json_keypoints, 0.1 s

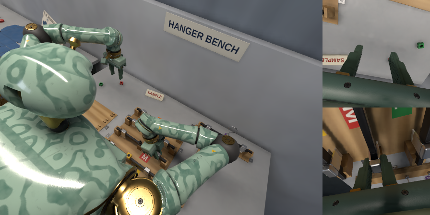R 320 -177 75, 0 -39 -92, 100 1 0, 17. L 509 251 211, 0 0 -100, -1 100 0, 50. Base. Camera 49 -261 751, 59 26 -76, 54 -83 14
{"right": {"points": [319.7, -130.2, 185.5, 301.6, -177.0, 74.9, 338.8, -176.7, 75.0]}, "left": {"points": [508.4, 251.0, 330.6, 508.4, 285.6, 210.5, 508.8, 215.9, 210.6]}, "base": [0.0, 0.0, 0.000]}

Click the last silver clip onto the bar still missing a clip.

{"right": {"points": [319.1, -130.6, 174.2, 309.7, -177.2, 63.5, 329.7, -177.0, 63.6]}, "left": {"points": [508.3, 251.0, 330.5, 508.4, 285.5, 210.5, 508.8, 215.8, 210.6]}}
